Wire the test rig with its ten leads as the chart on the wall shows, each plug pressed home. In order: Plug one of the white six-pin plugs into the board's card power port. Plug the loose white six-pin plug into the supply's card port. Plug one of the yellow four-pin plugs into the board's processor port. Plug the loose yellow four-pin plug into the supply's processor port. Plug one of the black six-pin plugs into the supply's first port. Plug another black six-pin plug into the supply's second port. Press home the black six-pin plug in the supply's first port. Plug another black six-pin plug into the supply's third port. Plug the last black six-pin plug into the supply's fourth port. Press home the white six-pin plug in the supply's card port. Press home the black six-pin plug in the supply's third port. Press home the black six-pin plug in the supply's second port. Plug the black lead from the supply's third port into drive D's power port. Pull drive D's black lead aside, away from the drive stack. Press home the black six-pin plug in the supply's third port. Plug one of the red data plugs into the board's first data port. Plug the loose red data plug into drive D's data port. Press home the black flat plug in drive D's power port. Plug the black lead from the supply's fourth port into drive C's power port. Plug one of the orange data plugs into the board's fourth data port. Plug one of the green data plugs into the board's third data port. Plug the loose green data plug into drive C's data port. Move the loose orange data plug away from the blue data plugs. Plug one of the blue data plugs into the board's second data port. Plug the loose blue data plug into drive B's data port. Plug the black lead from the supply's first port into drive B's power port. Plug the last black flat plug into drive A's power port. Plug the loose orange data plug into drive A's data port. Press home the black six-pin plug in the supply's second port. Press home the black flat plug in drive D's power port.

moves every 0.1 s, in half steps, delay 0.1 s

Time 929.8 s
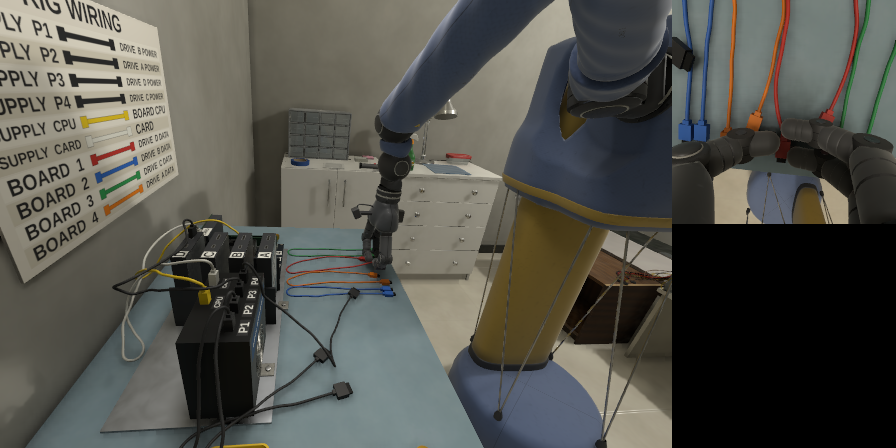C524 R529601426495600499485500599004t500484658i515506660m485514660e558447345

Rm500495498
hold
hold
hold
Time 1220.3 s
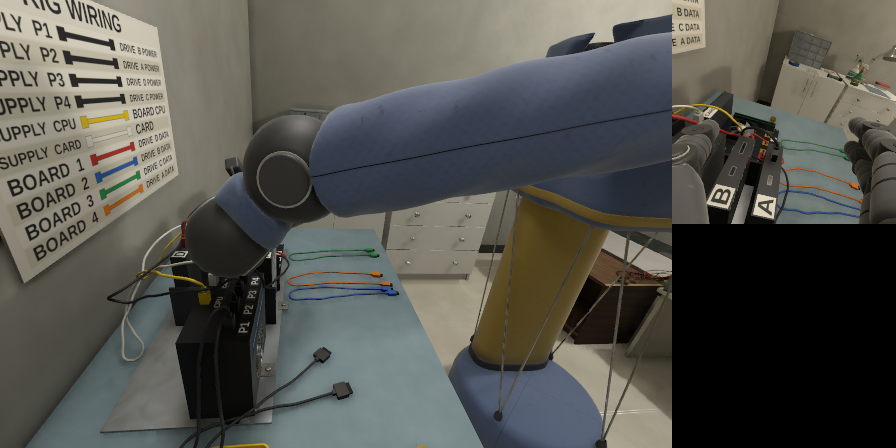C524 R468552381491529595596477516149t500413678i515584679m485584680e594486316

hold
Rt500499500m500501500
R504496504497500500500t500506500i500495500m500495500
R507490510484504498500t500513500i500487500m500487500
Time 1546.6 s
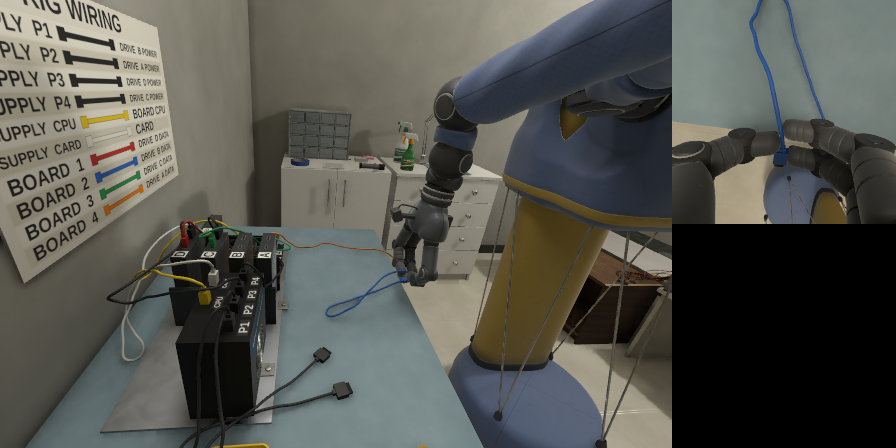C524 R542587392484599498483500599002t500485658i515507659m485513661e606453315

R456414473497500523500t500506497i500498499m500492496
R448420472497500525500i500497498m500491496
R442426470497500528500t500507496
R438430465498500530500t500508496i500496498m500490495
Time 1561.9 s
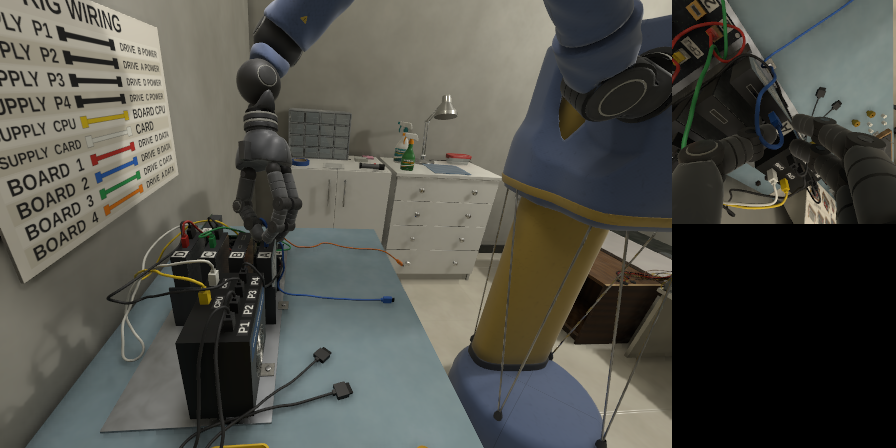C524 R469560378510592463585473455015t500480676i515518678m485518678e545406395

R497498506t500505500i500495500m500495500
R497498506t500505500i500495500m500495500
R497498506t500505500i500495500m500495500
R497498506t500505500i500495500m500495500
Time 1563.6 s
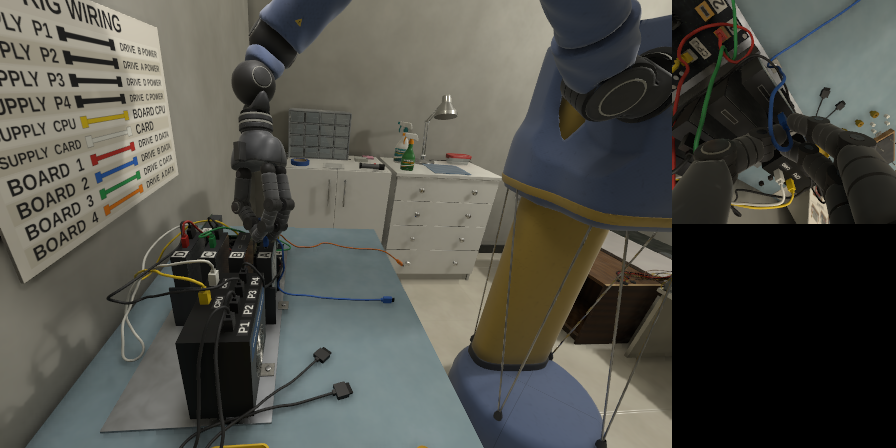C524 R467560379511592463585473455000t500491677i515512679m485505677e543408397

R504470504t500505498i500492497m500498499
R508458509503500500500i500494498e509494489
R514456528513500502500e520494466
R518466550523500503500
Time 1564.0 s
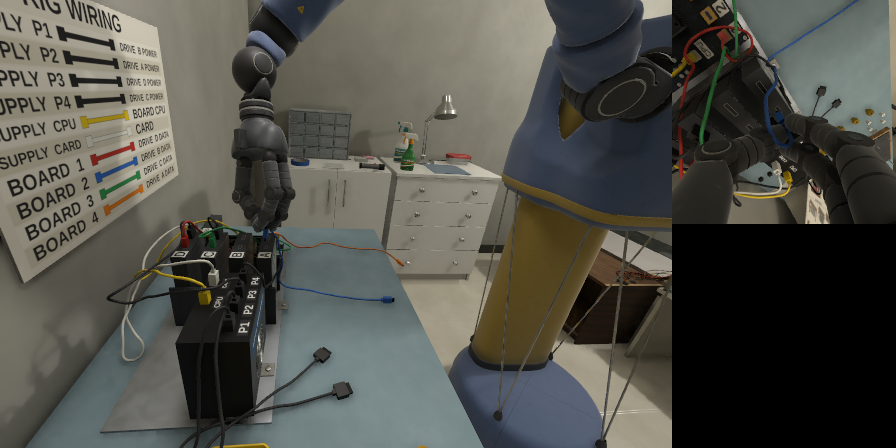C524 R467554380510593465585474455000t500492676i515510679m485505677e546405395

R519480568530500502500
R516494577533500502500
R509514581530498502500
R500530581523498503500
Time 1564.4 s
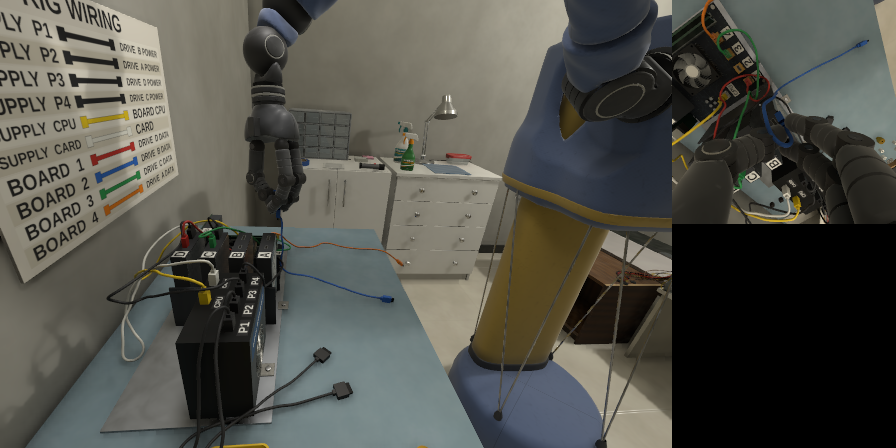C524 R471551395508599485586486451000t500492676i515510679m485505677e554403383

R492544575514500500500
R486554566
R482562554497500500500
R481566541492500500500
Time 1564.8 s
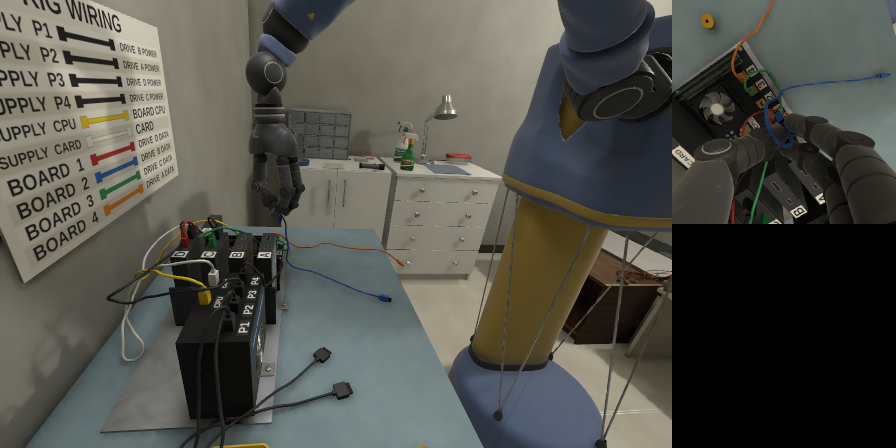C524 R468562410508599493586490450000t500492676i515510679m485505677e550412380

R480568522484500501500
R479570510477500500500e430566566
R479570501473500498500e427574577
R482566498473500498500
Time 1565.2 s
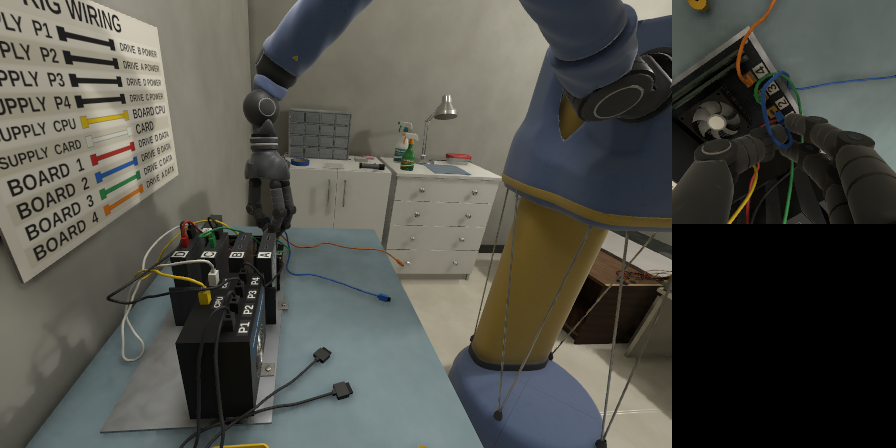C524 R463578414509598481586482452000t500492676i515510679m485505677e537422391

R490540498482500498500
hold
hold
hold
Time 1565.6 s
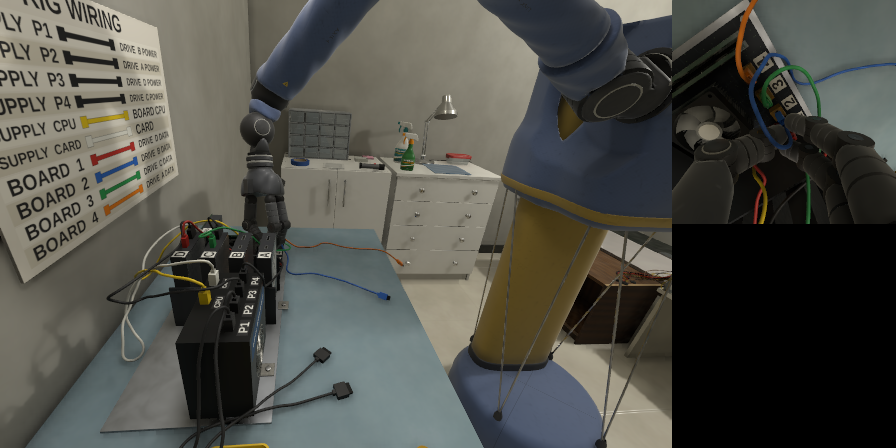C524 R461585413511595471586476454000t500492676i515510679m485505677e529431401

R501498501
hold
R499500504
R500498503
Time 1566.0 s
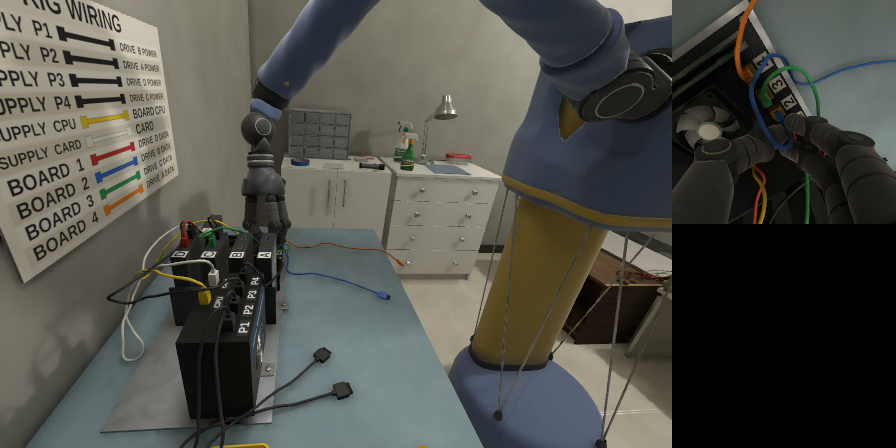C524 R461585413510595471586476454000t500492676i515510679m485505677e529431401

R501498501
hold
R501496501
hold
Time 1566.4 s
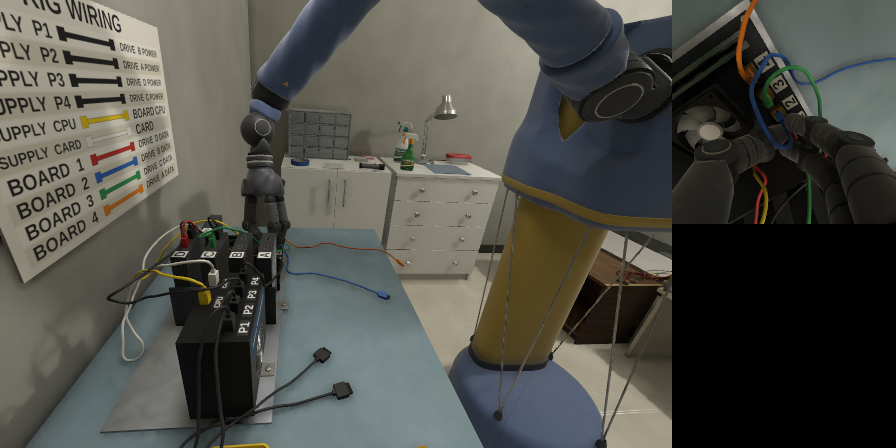C524 R461586413510595471586476454000t500492676i515510679m485505677e529431401

hold
hold
hold
hold
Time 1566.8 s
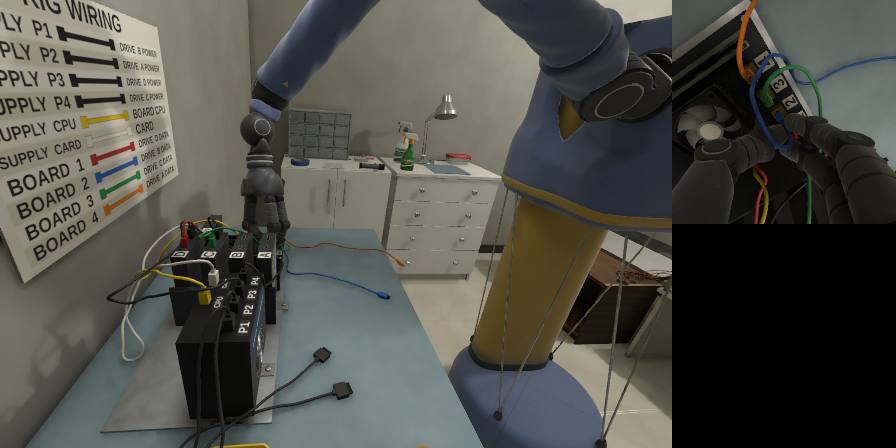C524 R461586413510595471586476454000t500492676i515510679m485505677e529431401

hold
R499504499497498494500
R497508494494494489500
R497508497496496490500
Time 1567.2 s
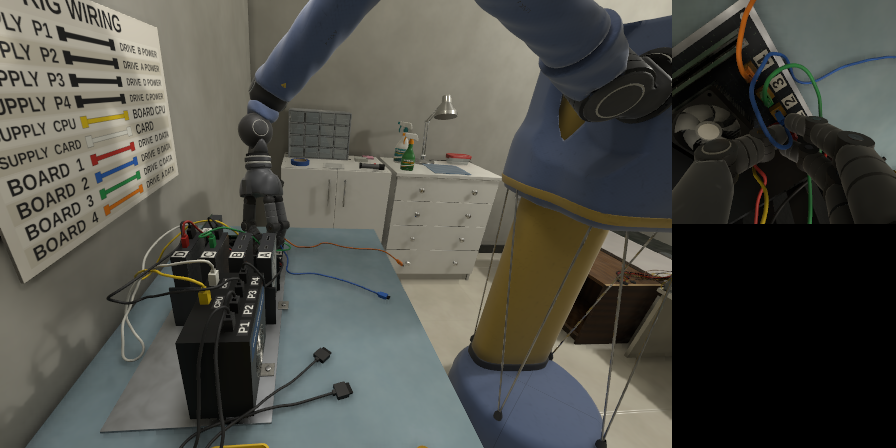C524 R460586412513594470585473455000t500492676i515510679m485505677e528432403

hold
hold
R504494501499500501500
hold
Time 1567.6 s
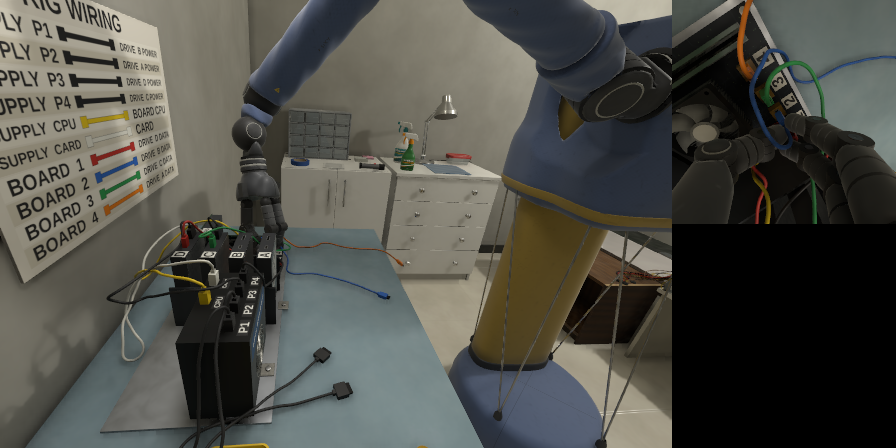C524 R460587412517593469585470457000t500492676i515510679m485505677e526435406

hold
hold
R503498500499498501500
R503496500497498503500
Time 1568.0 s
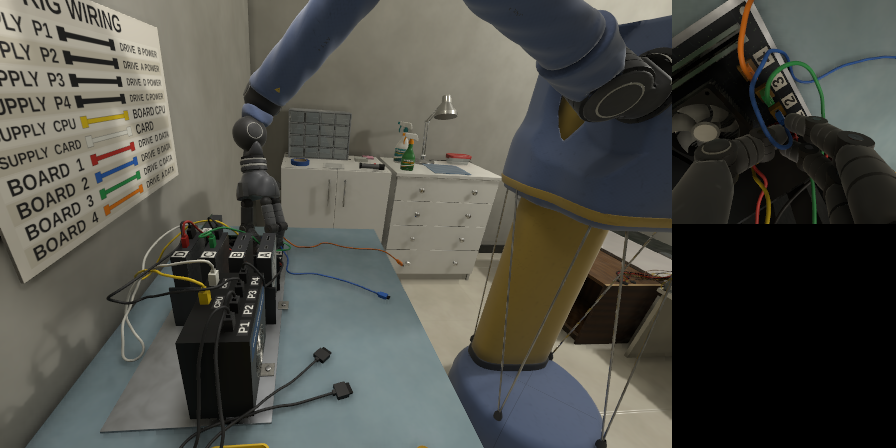C524 R460587412517593468585470457000t500492676i515510679m485505677e526435406

R504496501499498504500
hold
hold
hold
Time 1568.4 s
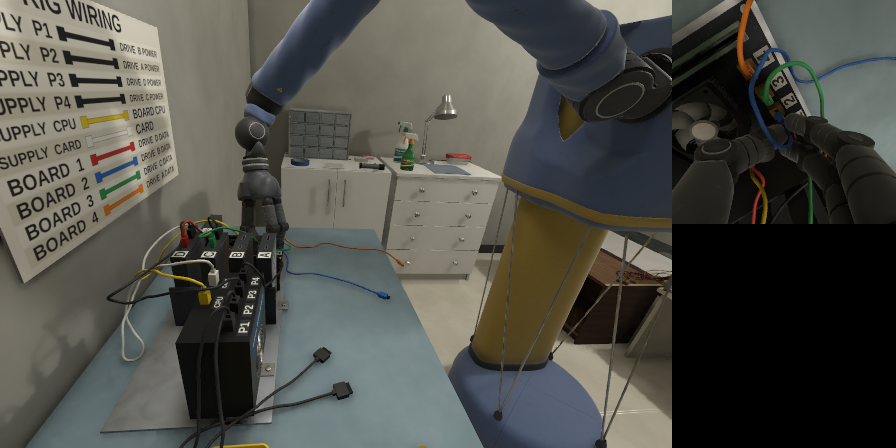C524 R460587412515593468586472458000t500492676i515510679m485505677e526434405

hold
R501496501
R503494500
hold
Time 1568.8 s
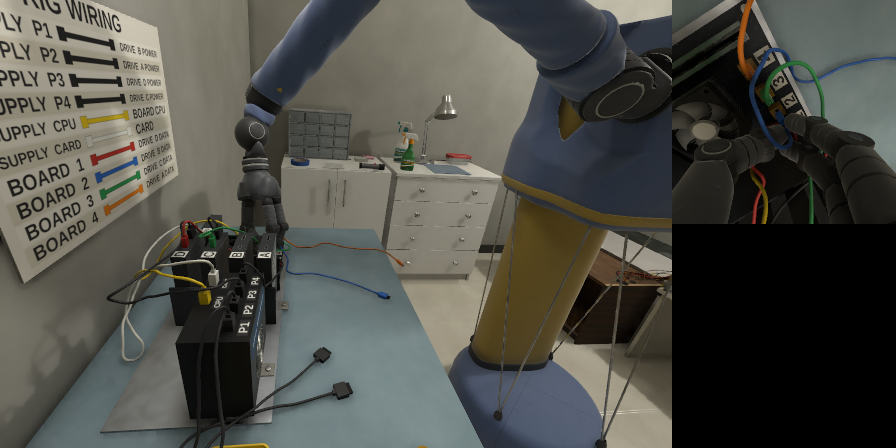C524 R460587412515593468586472458000t500492676i515510679m485505677e526434405

hold
R503496503
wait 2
R503500503
R501502504
hold
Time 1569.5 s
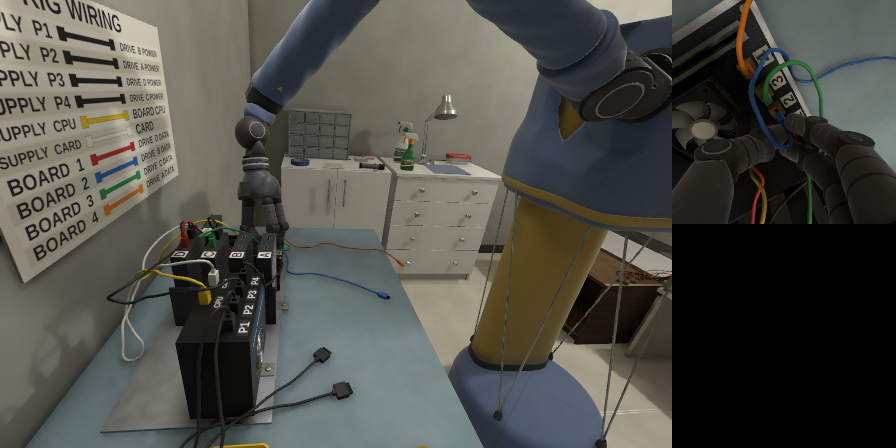C524 R460587412515593468586472458000t500492676i515510679m485505677e526434405

R501498501
hold
hold
hold
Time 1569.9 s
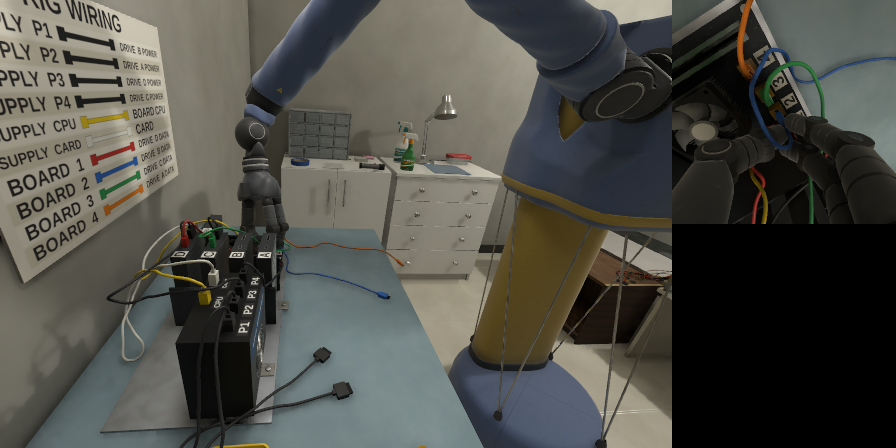C524 R460587412515593468586472458000t500492676i515510679m485505677e526434405

hold
R501500501500504500500
R501500501500506500500
R503500503500498500500
R503500503499490501500
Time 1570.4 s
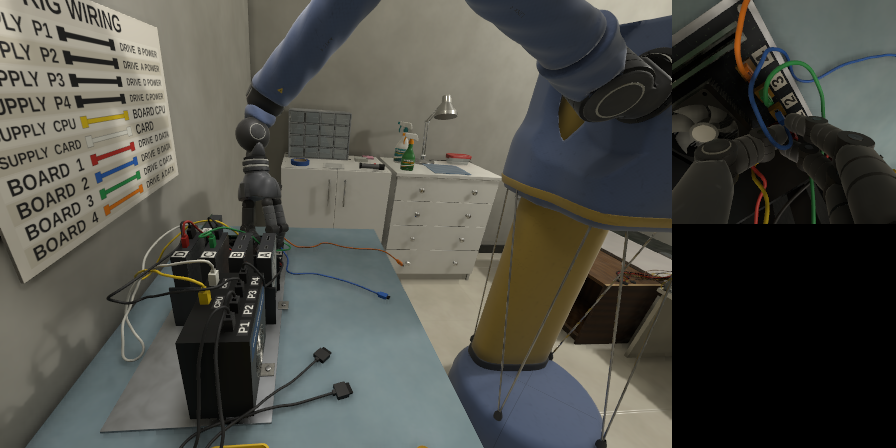C524 R460588412515593468585472456000t500492676i515510679m485505677e526434405

R501502501499498501500
R500502503500508500500
R503500503500502500500
R504502501500492500500
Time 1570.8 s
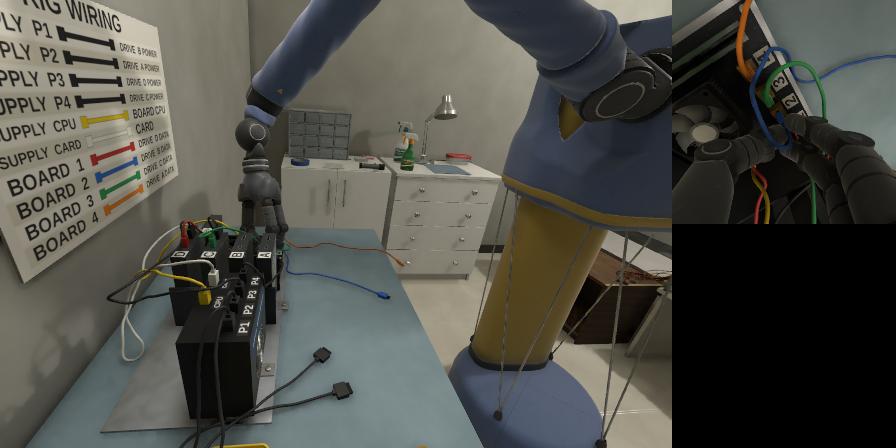C524 R460588412515593468585472457000t500493676i515510679m485505677e526435405

R501502501500498500500
R501502504500506500500
R504504504
R503504503499498501500
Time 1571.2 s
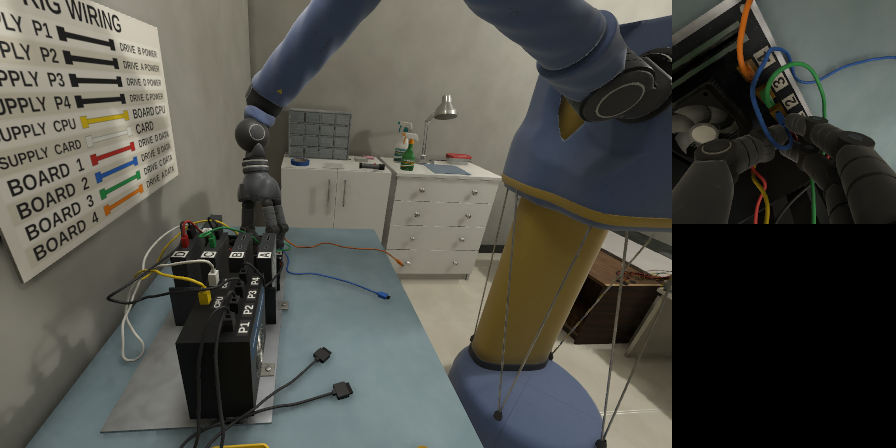C524 R460588412515593468586471457000t500493676i515510678m485505677e526435405

R501504501
hold
hold
hold
R503504500500500500500
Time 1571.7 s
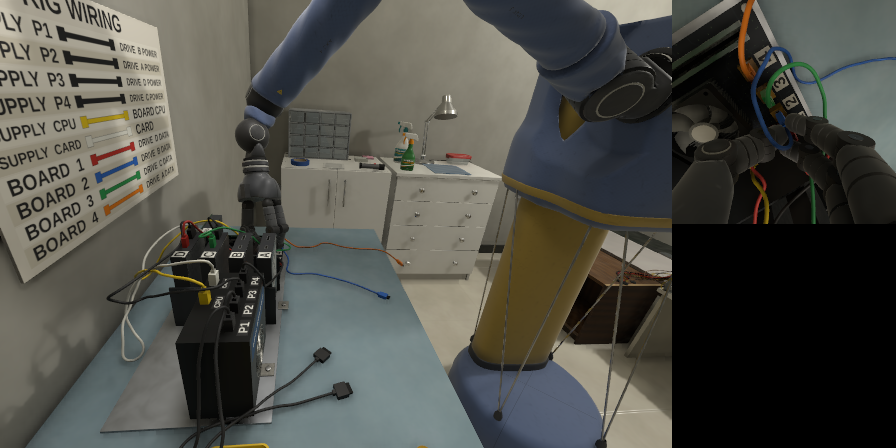C524 R460588412515593467586472458000t500493676i515510678m485505677e526435406

R503504500500496500500
hold
R503506503500502500500
R504506504500508500500
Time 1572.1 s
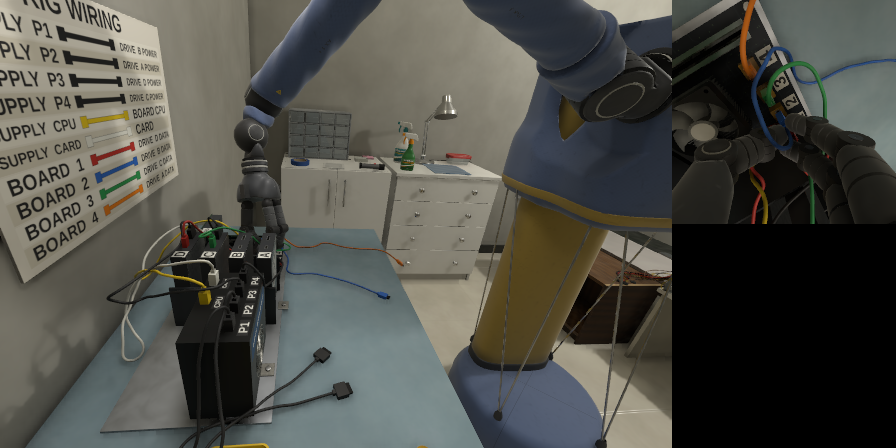C524 R460588412516593468587472460000t500493676i515510678m485505677e525435405

R503506503500502500500
R501506501500494500500
R501508501499498501500
R504506504499508501500
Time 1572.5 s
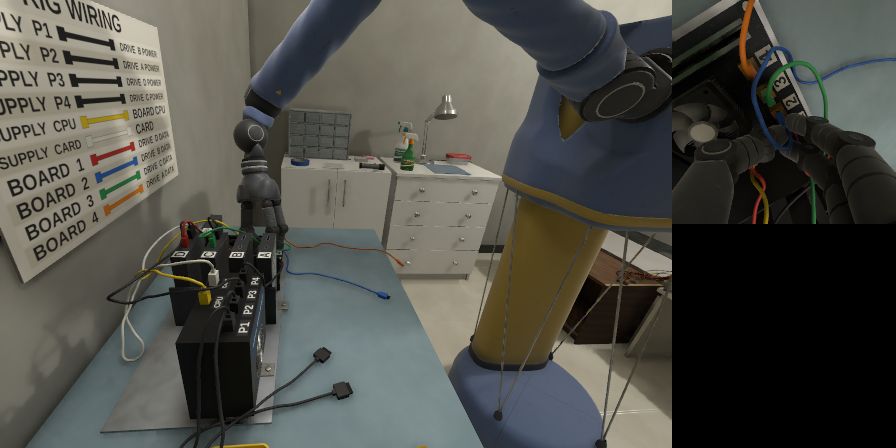C524 R460588412516593468587471459000t500493676i515510678m485505677e525436405

R504506504500504500500
R504506504500494500500
R503508503
R503508503500502500500
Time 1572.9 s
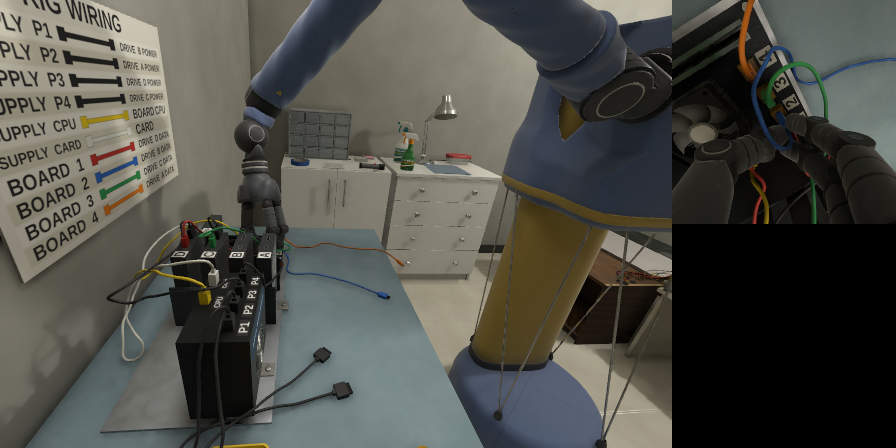C524 R460589412516593468587472459000t500493676i515511678m485505677e525436406

hold
hold
hold
R503508503500502500500
